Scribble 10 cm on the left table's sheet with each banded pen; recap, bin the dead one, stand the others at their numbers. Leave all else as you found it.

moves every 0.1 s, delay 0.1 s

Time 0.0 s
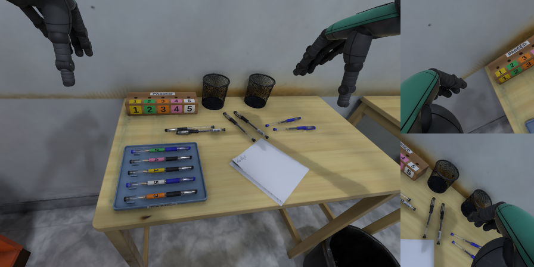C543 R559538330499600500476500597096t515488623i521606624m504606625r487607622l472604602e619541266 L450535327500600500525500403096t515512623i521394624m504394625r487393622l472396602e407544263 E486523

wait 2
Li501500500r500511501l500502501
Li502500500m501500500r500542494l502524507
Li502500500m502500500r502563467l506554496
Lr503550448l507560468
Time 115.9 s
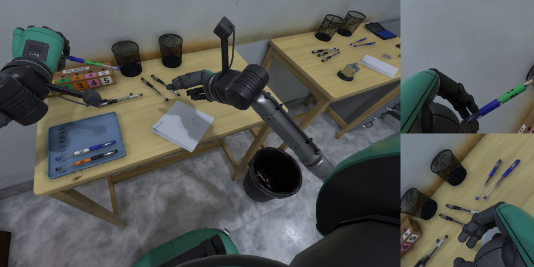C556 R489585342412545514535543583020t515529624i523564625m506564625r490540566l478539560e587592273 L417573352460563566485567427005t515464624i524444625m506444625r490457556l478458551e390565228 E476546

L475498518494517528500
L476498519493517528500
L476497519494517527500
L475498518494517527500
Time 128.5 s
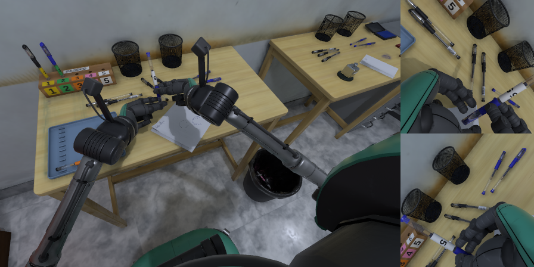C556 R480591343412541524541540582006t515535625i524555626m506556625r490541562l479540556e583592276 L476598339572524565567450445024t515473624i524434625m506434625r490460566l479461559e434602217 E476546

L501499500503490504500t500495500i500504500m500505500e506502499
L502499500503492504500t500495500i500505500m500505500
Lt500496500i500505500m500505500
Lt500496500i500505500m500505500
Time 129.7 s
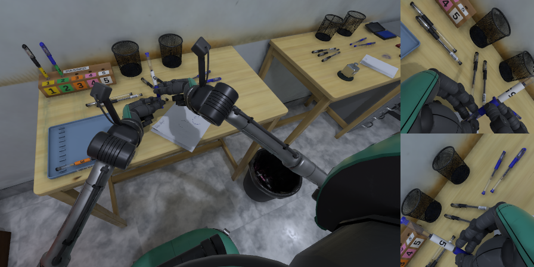C556 R480591343412541524541540582005t515535625i523555626m506556626r490541562l479540556e583592276 L476598339564525573574455451005t515464624i524443625m506444625r490460563l479461557e437602217 E476546

R500499500t500501500i500499500m500499500 Ll500500498
R498498500501500500500t500499500i500501500m500501500 Li499509496r500500497l500500498
R496497501503499500500t500499500i499502500m500502500 Ll500500498
R495497502505498499500t500498500i500503500m500502500
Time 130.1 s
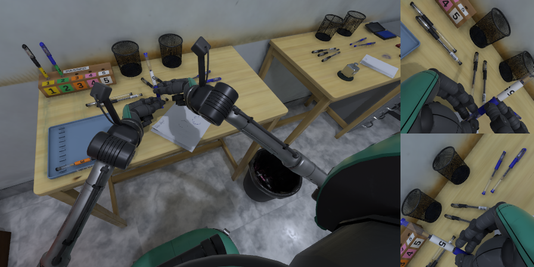C556 R479591343412541525541539582006t514535625i524555626m506556626r490541562l479540556e583592276 L476598339564525573574455451005t515463624i523443626m506444626r490460560l479460554e437602217 E476546

R496498502t500497500i500503500m500503500 Lt501482493r500499498l500499498
R498499501502500500500t500495500i500507500m500505500r500500501l500500501
Rt501494500i500508500m500507500r500500502l500500502
Rt501497500m500505500 Lm500510495r500499499l500499499
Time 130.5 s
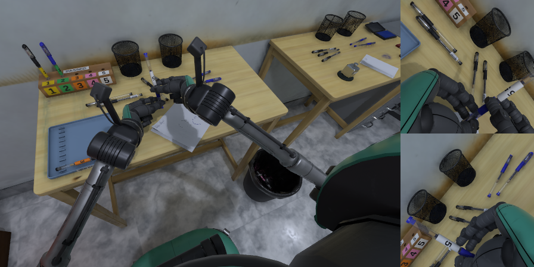C556 R478590344412540525540535585013t514532625i523559626m506560626r490541562l479540556e582592277 L476598339564525573574455451005t515463624i524443625m506444626r490459558l478459552e437602217 E476546

Rt500499499i500502499r500500502
Rt500506499i500495499m500497499r500499503l500499502
R500500500500499499500t500508500i500493500m500494500 Lr499499499
R499500500501498497500t500505500i500495500
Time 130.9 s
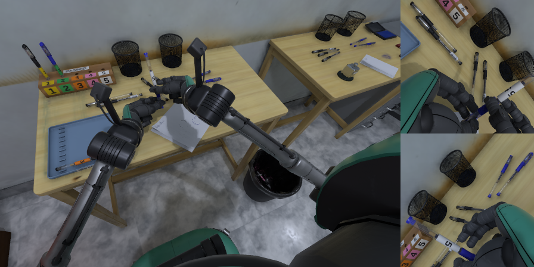C556 R478590344412540525540535585019t515530624i523564625m506564625r490541565l479540558e582592277 L476598339564525573574455451005t515463624i524443625m507444626r490458557l478458551e437602217 E476546

Rt500505500i500494500m500495500
Rt500505500i500494500m500495500
Rt500501500i500496500m500495500
Rt500505498i500497499m500498499
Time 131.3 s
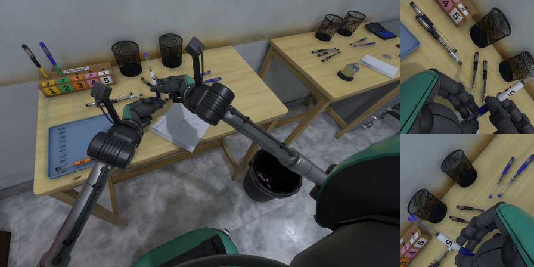C556 R478590344413542524540533586008t515535625i524557626m506558626r490540566l479539559e582592278 L476598339564525573574455451005t515463624i524443625m507444626r490458556l478458551e437602217 E476546

Rt501513495i499495497m500496497r500500498l500500498
Rt502520493i498492497m500494496r500500497
Rt502520492i498491496m500492495l501500497
Ri498490496r500500497
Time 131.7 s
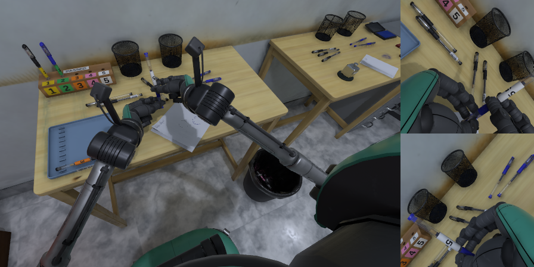C556 R478590344413542524540533586006t515536624i524556626m506557625r490540565l478539558e582592278 L476598339564525573574455451005t515463624i524443625m507444626r490458556l478458551e437602217 E476546

Rt502519493m499492496r500500497l501501498
Rr500500497l501501498
hold
Rr500500497l500500498
hold
R500498500r500501497l500500498 L500500499e496499500
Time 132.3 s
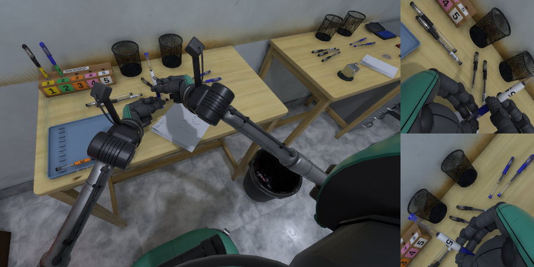C556 R478590344413542524540533586005t515536624i524556625m506557625r491540560l479540554e582592278 L476598339564525573574455451005t515463624i524443625m507444626r490458556l478458551e437602217 E476546

R499497501 L501502498e493498501
R499496502 L501503498e491498501
R499495502r499501499l500501499 L501505498e492498500
R499492504 L502506497e495499498
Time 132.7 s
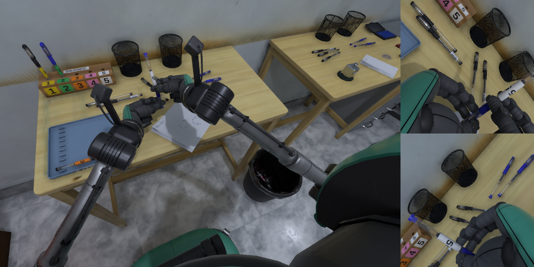C556 R477590344413542524540533586005t514536624i524556625m506557625r491541557l479540552e582592278 L476598339564525573574455451005t516463624i524443625m507444626r490458556l478458551e434602217 E476546

R498491504 L502506496e498500496
R497490505r500502499l500501499 L502506496
R497488505 L502506496
R498491504 L501504498
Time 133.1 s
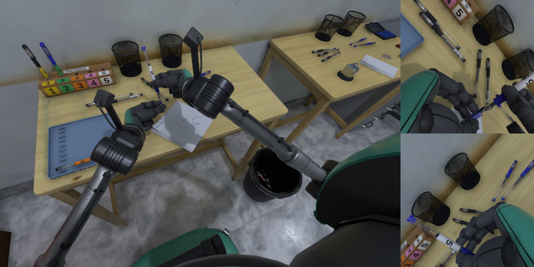C556 R476587346413542524540533586005t515536624i524556625m506557625r490542556l478541551e580592280 L477601338564525573574455451005t515463624i524443625m507444626r490458556l478458551e433602216 E476546

L501502499
hold
hold
R505500500505498503500 L498498487499497501500
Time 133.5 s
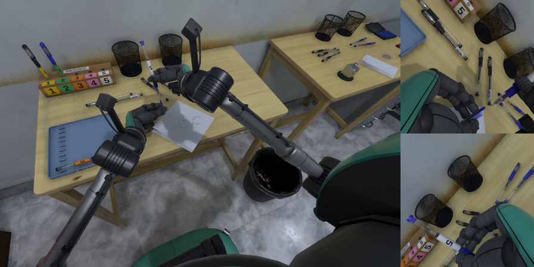C556 R476585347413542524540533586005t515536624i524556625m506557625r490543556l478542551e578591282 L478602337564525573574455451005t515463624i524443625m507444626r490458556l478458551e434602215 E476546

R511501500509495505500 L495497473497495502500
R516504498512493507500 L494496458496492504500e502503468
R517508497514492508500 L493495449495490505500e503501461
R517518497515492509500 L492495444495489505500e505500457
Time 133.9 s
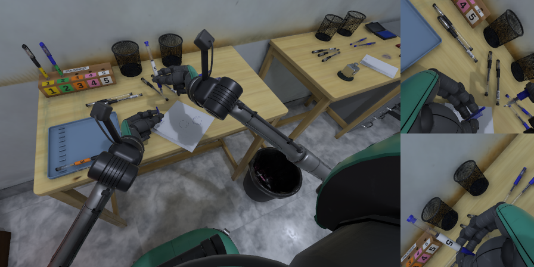C556 R479585347409534523533526591005t515536624i524556625m506557625r490543556l478542551e587590277 L476601328558530576579455457005t515463624i524443625m507444626r490458556l478458551e434603207 E476546

R518528497515492508500 L492495445495489505500e506498458
R518538496514492508500 L493496455496491504500e505497466
R517541496513493508500 L495496467497493503500e503496475
R511538497508495505500 L497499482
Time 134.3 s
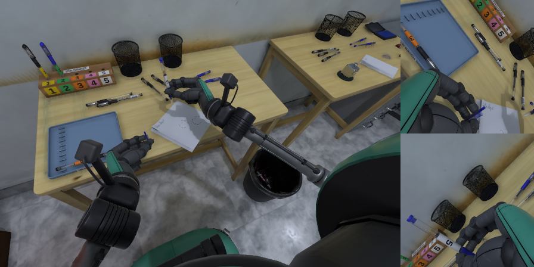C556 R486595346403519517519509598005t515536624i524556625m506557625r490543556l478542551e596589264 L472600306545538581587459472005t515463624i524443625m507444626r490458556l478458551e436602191 E476546

R505528498504498502500
R501514500
R500505500
Rt504519493i497490496m500492497
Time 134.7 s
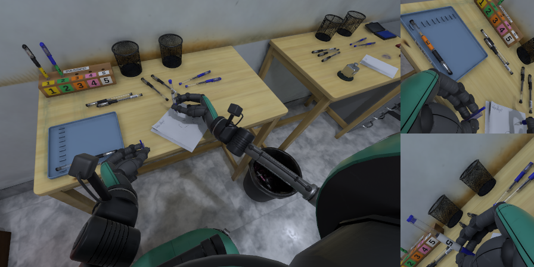C556 R489607345402513514514502599005t515536624i524556625m506557625r490543556l478542551e592593255 L472600302541540582588459475005t515463624i524443625m507444626r490458556l478458551e436601187 E476546

hold
hold
R503501499
R508504498
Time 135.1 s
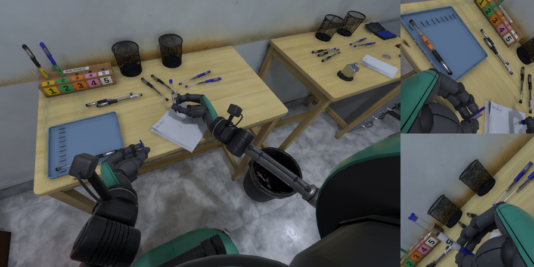C556 R489607345402513514514503599005t515536624i523556625m506557625r490543556l478542551e592593255 L472600302542540582588459475005t515463624i524443625m507444626r490458556l478458551e436601187 E476546

R513504501
R516503506
R514501512
R508501517499500500500
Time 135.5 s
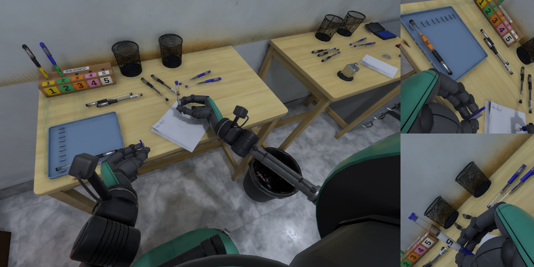C556 R494608346402513514514503599005t515536624i523556625m506557625r490543556l478542551e594591255 L472600302542540582588459475005t515463624i524443625m507444626r490458556l478458551e436601187 E476546

R499500518
R492500516
R486500511
R483500504
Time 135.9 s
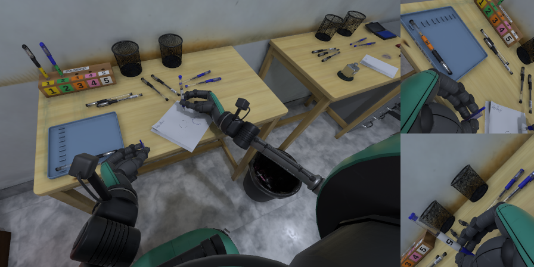C556 R494609352402513514514503599005t515536624i523556625m506557625r490543556l478542551e594590261 L472600302542540582588459475005t515463624i524443625m507444626r490458556l478458551e436601187 E476546

R484500496
R487500489
R492500485
R499500483
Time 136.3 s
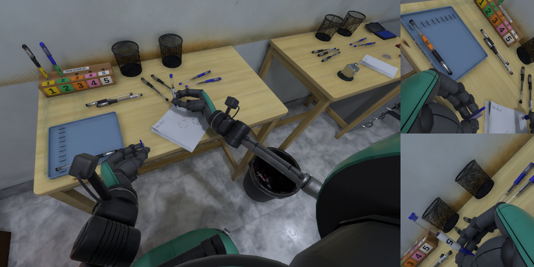C556 R488609352402513514514503599005t515536624i523556625m506557625r490543556l478542551e590593261 L472600302542540582588459475005t515463624i524443625m507444626r490458556l478458551e436601187 E476546

R507500485
R512500489
R515500495
R516500502
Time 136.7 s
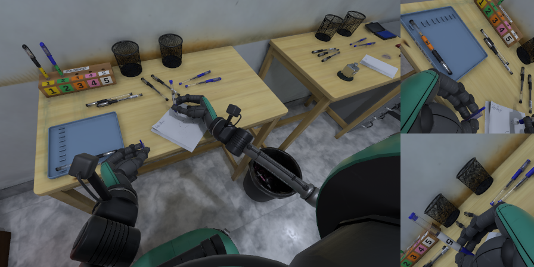C556 R490609346402513514514503599005t515536624i523556625m506557625r490543556l478542551e592593256 L472600302542540582588459475005t515463624i524443625m507444626r490458556l478458551e436601187 E476546

R513500509
R508500513
R501500515t502519493i499490496m499492496 Lt502483494m498511494r500499499
R495500515
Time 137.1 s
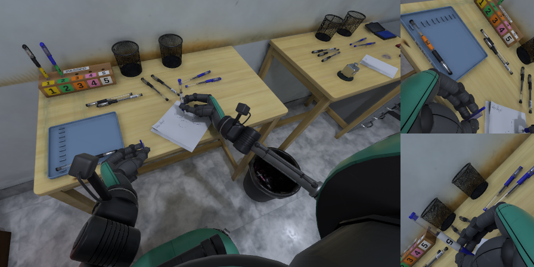C556 R495609348402513514514503599005t516536624i523556625m506557625r490543556l478542551e595590257 L472600302542540582588459475005t515463624i524443625m507444626r490458556l478458551e436601187 E476546

R490500511
R486500505 Lm500509495
R486500498
R488500492
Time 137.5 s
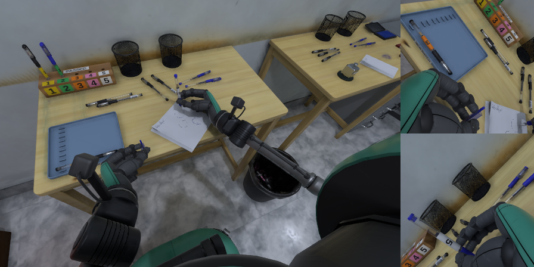C556 R491609353402513514514503599005t515536624i524556625m506557625r490543556l478542551e592592262 L472600302542540582588459475005t515464624i524443625m505445625r490457556l478458551e436601187 E476546

R492500488
R497500486
R504500487
R509500490
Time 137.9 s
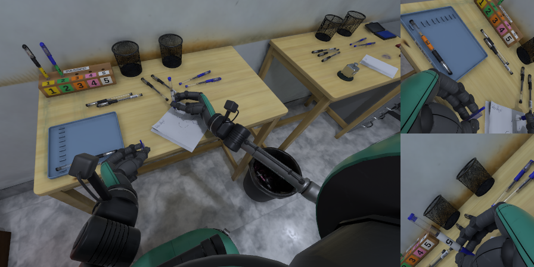C556 R488609349402513514514503599005t515536624i524556625m506557625r490543556l478542551e590593259 L472600302542540582588459475005t515464624i524443625m505445625r490457556l478458551e436601187 E476546

R512500495
R513500500
R511499505 Lt501482493m500509496
R508495510
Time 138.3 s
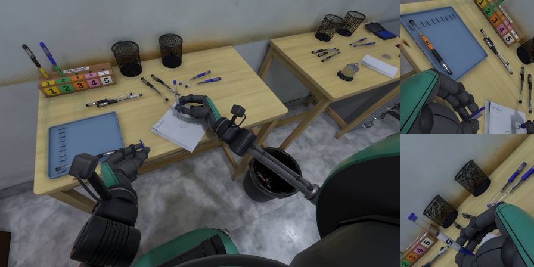C556 R492609346402513514514503599005t515536624i524556625m506557625r490543556l478542551e593592255 L472600302542540582588459475005t515464624i524443625m505445625r490457556l478458551e436601187 E476546

R504491512
R500488510
R498490506
hold
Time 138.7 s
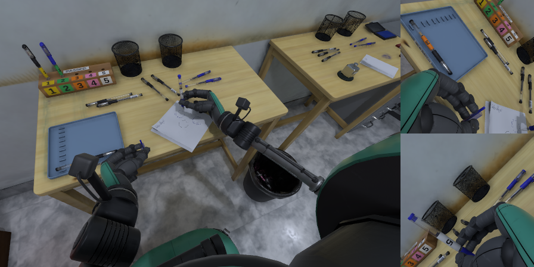C556 R494606350402513514514503599005t515536624i524556625m506557625r490543556l478542551e596590259 L472600302542540582588459475005t515464624i524443625m506444625r490457556l478458551e436601187 E476546

hold
hold
R495491499497502498500 L502500512501502499500
R490481498494504496500 L504501527502505498500
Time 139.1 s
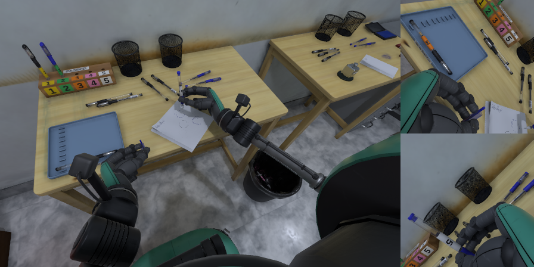C556 R494605351402513514514503599005t515536624i524556625m506557625r490543556l478542551e596589261 L472600302542540582588459475005t515464624i524443625m506444625r490457556l478458551e436601187 E476546

R486473497490506495500 L506503542504508496500
R483470496488507494500 L507504551505510495500e495503540
R481469495487507493500 L508503556505510495500e493501545
R480472495487506492500 L508503555505510495500e494498544
